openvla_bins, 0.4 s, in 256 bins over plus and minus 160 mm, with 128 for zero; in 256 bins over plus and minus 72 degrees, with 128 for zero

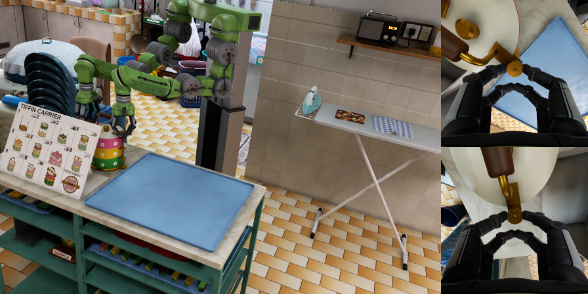R -594 -119 1740, -12 88 46, -51 34 -79, 20, tips 18 -17 146, 18 19 146, -18 6 143, -18 -5 143. L -417 -58 1668, -11 88 46, 95 -4 31, 21, tips 18 18 146, 18 -19 146, -18 -6 143, -18 6 143. Base. Camera 1761, 11 -88 -46

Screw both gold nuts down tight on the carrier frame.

126 129 125 131 106 117 51 128 117 131 128 142 132 128 137 131 128 119 131 131 128 129 131 106 116 52 129 138 131 128 116 132 128 122 130 128 134 130 128 128 128
